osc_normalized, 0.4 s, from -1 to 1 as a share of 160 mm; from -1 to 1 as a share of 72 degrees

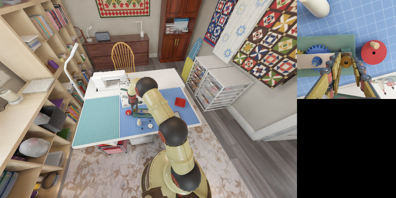R 678 147 74, 0 0 -100, 34 94 0, 25. Camera 54 173 988, 61 -18 -77, -28 -96 0

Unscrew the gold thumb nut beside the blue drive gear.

[-0.002, 0.001, 0.000, -0.001, 0.000, 0.019, 0.46]
